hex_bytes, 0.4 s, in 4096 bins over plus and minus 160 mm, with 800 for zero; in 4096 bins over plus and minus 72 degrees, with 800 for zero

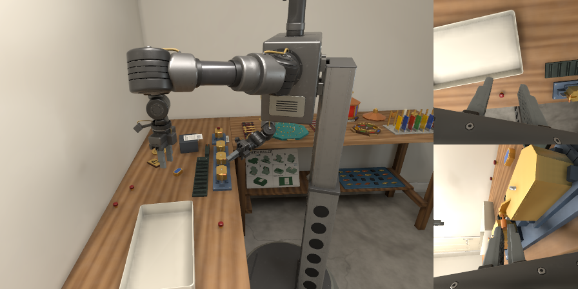R 33 697 1260, -79 26 -55, -1 90 44, 7. L -203 479 866, 0 100 0, 33 0 94, 40. Base. Camera 762, -2 43 90, 100 4 0

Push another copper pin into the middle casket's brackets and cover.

8338178518478217D2FF4800800800800800800A1E800800800
